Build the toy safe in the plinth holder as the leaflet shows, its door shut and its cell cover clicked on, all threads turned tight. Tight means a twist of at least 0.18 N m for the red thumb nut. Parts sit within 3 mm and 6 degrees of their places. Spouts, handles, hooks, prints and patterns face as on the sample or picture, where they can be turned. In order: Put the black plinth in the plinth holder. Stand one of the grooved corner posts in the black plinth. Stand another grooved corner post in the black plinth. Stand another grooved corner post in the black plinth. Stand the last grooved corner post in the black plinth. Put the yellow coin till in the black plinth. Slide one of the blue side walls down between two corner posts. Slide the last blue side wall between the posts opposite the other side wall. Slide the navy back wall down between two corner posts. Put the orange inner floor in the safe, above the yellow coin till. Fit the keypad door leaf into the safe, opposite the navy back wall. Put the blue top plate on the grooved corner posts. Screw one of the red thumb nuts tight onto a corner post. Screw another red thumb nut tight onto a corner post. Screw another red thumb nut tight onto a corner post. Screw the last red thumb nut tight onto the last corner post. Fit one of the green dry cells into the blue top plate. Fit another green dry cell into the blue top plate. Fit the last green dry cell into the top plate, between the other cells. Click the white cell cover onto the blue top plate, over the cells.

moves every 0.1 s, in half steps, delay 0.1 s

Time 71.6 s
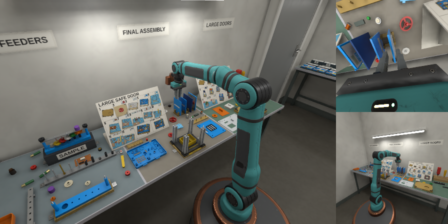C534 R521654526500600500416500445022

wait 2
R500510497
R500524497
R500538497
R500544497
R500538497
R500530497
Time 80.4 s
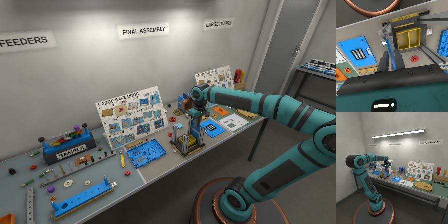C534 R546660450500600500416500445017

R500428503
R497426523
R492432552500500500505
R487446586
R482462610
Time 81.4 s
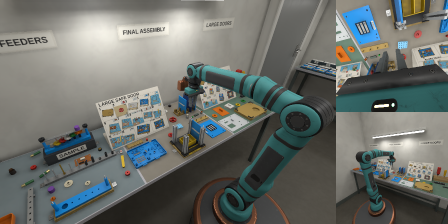C534 R540641484500600500416500445022

R479498630
R479502630
R478506629
R478512629
R479518627
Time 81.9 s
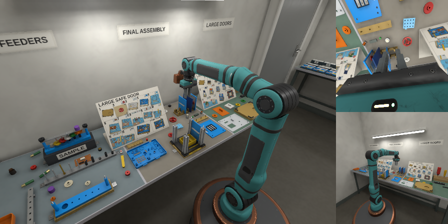C534 R535642512500600500416500445022

R481530617
R484542603
R488550568
R493548535
R498532510
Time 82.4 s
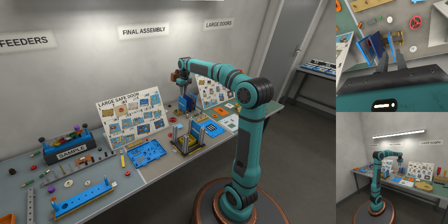C534 R531650532500600499416500445022

R500514500
hold
hold
hold
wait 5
R499510496
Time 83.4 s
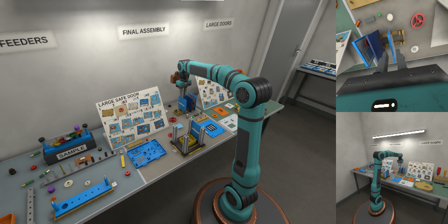C534 R531654532500600500416500445022

R499524496
R500538497
R500542497
R500540497
R500530497
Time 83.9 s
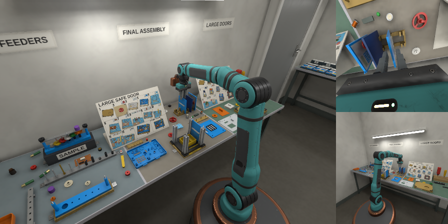C534 R531660532500600500416500445022

R500518497
hold
hold
hold
R500496497500500500478
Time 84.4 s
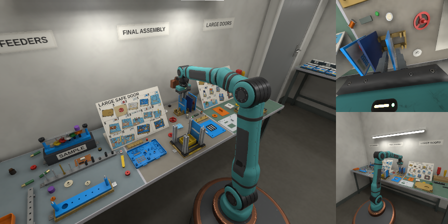C534 R531664532500600500416500445022

hold
hold
hold
hold
hold
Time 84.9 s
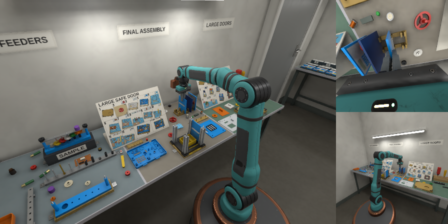C534 R531664532501600501416501445004

R497480497
R497460497
R497442497
R497430494500498503500
R497416491499494501500
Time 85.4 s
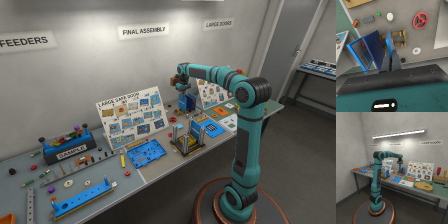C534 R531656532500600500417500445004

R500402486500490500500
R499392473500480500500
R498392460500468500500
R493404450500458500500
R493424448500454500500
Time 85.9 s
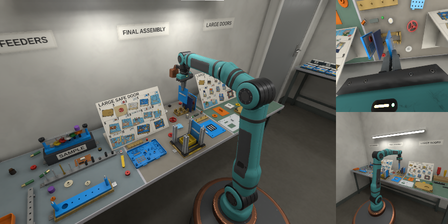C534 R530637528500600500425500434004

R493440445500452500500
R495452443500454500500
R493462445500454500500
R493468445500452500500
R493472445500452500500
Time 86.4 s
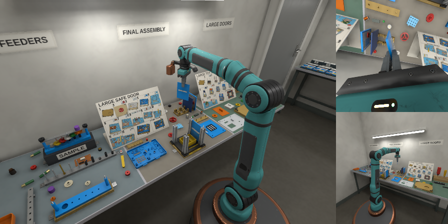C534 R529626517500600501452500412004

R495476446500452500500
R495478446500454500500
R493482445500454500500
R493484445500454500500
R495484443499452501500
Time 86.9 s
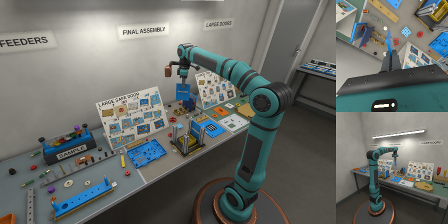C534 R528622504500600501489501401004

R495488446499452501500
R495490446500452500500
R495492446500454500500
R493492445499454499500
R493492445499454499500
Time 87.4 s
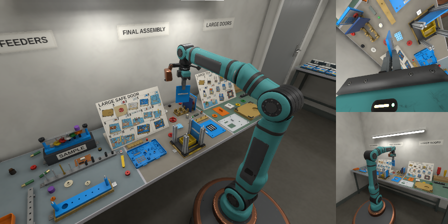C534 R526620493500600500525501403004

R495494446500452500500
R495494446500452500500
R496494445500452500500
R495498446500454500500
R495498446500454500500
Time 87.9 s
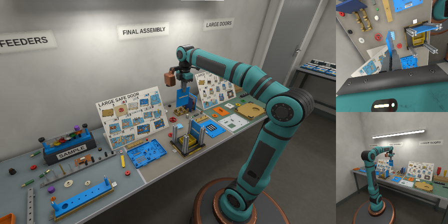C534 R525619482500600500557500418004

R495498446499454501500
R495498446499452501500
R495498446500452500500
R495496446500452500500
R493498445500454500500
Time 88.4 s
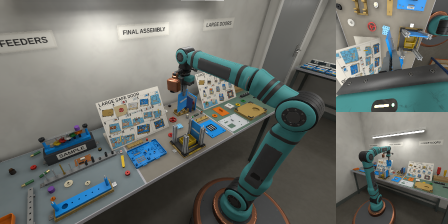C534 R524619470500600501582500443004

R495498446500454500500
R495498446500454500500
R495498446500452500500
R495500446499452499500
R496500445500452500500
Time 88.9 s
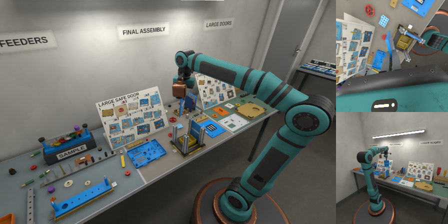C534 R523620459500600501597500475004

R495500446500454500500
R495500446500454500500
R495500446500454500500
R495500446497452500500
R495500446497452500500
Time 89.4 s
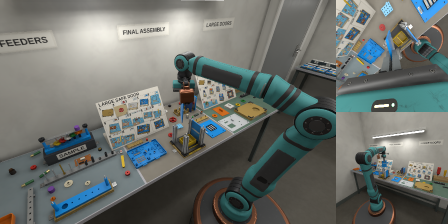C534 R522620448500600501600500509004

R495502446500452500500
R496502445500452500500
R496504445500454500500
R495508449500454500500
R496514453500458500500
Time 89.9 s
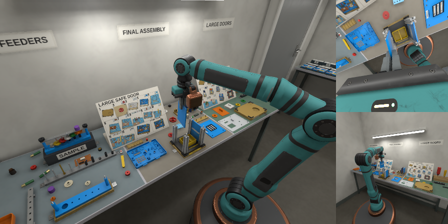C534 R520621437500600501590500543004

R497526466500470500500
R500536480
R500532492
hold
hold
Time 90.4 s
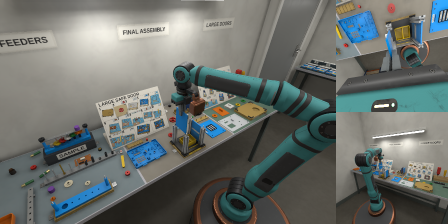C534 R520627432500600500584500555004

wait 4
R503498500
R503498503
hold
hold
R501498499
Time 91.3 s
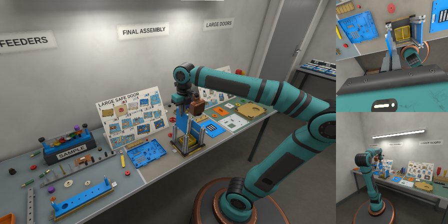C534 R520628433500600500584500555004

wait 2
R501504499
R501510499
R501512499
R501510499
R501508499
R501506499
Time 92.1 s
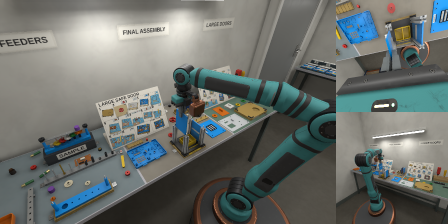C534 R520630433500600500584500555004

R501504499
hold
hold
hold
R501516499
R501536499
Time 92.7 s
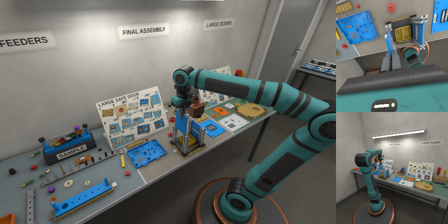C534 R520631433500600500584500555004

R501556499
R501568499
R501572499
R501576499
R501576499
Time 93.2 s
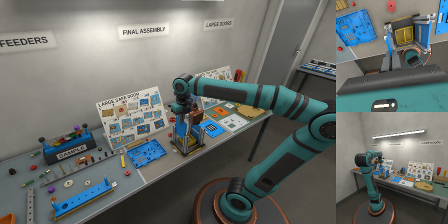C534 R520642433500600500584500555004

R501572499
R501558499
R501544499
R501530499
R501520499
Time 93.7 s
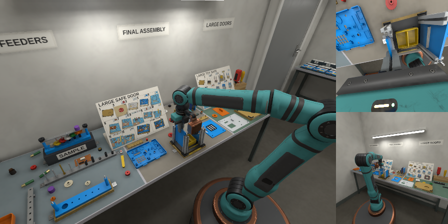C534 R520657433500600500584500555004

R501516499
R501514499
hold
hold
hold
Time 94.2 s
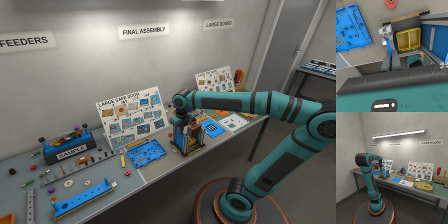C534 R520661432500600500584500555004

R501500499500500500513
hold
hold
hold
hold
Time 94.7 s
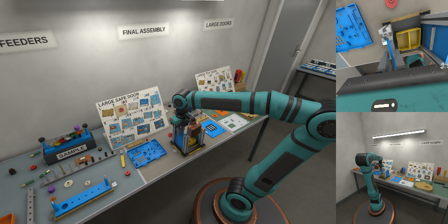C534 R520661432500600500584500555017

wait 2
R501478499
R501458499
R501434499
R503426503500502500500
R504430516500512500500
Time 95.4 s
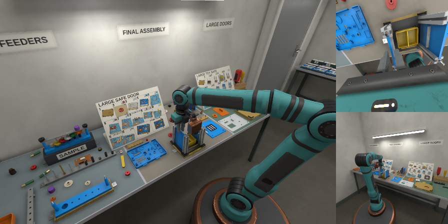C534 R520654432500600500584500555017

R508444531500526500505
R512462544500538500500
R514472551500544500500
R514482554501546501500
R514486557501548501500
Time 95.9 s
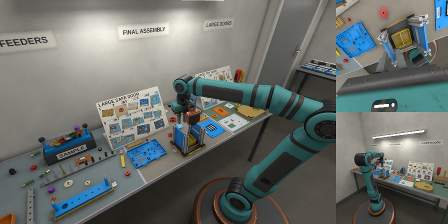C534 R521644440500600500594500535022

R515490555501548501500
R515490555500548500500
R515492555500548500500
R514492557500548500500
R515494555500548500500
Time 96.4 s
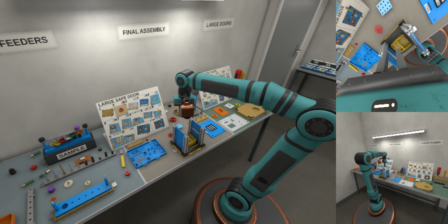C534 R524642454500600500600500496022

R515494555501548499500
R515494555501548499500
R514494557501548499500
R514496557501548501500
R514498557501548501500
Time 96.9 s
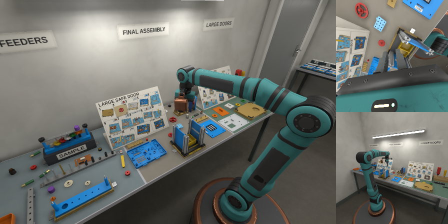C534 R527642466500600500592500461022

R515496555501548501500
R515496555500548500500
R515498555500548500500
R514498557500548500500
R515496555501548499500
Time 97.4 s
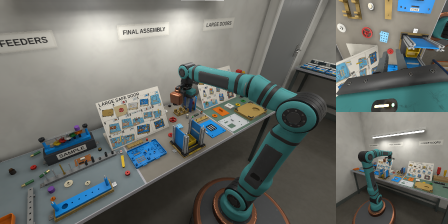C534 R529642477500600500575500434022

R515498555501546499500
R515498555501546499500
R514498554501548501500
R512498555501548501500
R514498557500548500500
